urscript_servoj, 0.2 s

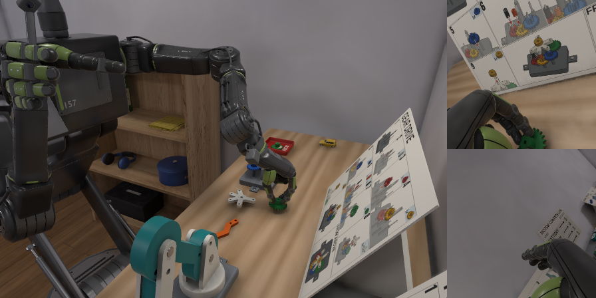R joints 41 10 -6 132 -17 -79 92, 538 -248 428, 95 32 -2, 32 -92 23, 96, tips 15 -12 123, 21 106 124, 4 106 125, -13 107 122, -28 104 102. L joints 89 22 -109 76 55 -77 105, 614 164 36, 1 1 -100, -77 -64 -1, 9, tips 16 -34 124, 24 -59 126, 6 -57 126, -10 -40 64, -21 -39 57. Torso joints 379. Base. Camera 878 -458 491, -52 74 -43, 82 57 -1
servoj([0.7109, 0.1768, -0.1033, 2.3079, -0.2924, -1.3798, 1.6014]) # right
rq_move(0) # right
set_thumb([0.015, -0.012, 0.123]) # right
set_index([0.021, 0.106, 0.124]) # right
set_middle([0.004, 0.106, 0.125]) # right
set_ring([-0.013, 0.107, 0.122]) # right
set_little([-0.028, 0.104, 0.102]) # right
servoj([1.5587, 0.3807, -1.9070, 1.3350, 0.9672, -1.3509, 1.8316]) # left
rq_move(231) # left
set_thumb([0.016, -0.034, 0.124]) # left
set_index([0.024, -0.059, 0.126]) # left
set_middle([0.006, -0.057, 0.126]) # left
set_ring([-0.010, -0.040, 0.064]) # left
set_little([-0.021, -0.039, 0.057]) # left
set_torso([0.379])
set_base([0.000, 0.000, 0.0000])

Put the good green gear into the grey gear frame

servoj([0.7055, 0.1771, -0.1035, 2.3089, -0.2939, -1.3757, 1.6033]) # right
servoj([1.5812, 0.3825, -1.9132, 1.3413, 0.9868, -1.3543, 1.8243]) # left
rq_move(255) # left
set_thumb([0.016, -0.043, 0.121]) # left
set_index([0.023, -0.053, 0.124]) # left
set_middle([0.006, -0.052, 0.123]) # left
set_ring([-0.010, -0.040, 0.061]) # left
set_little([-0.020, -0.039, 0.055]) # left
set_torso([0.380])
set_base([0.000, 0.000, 0.0004])
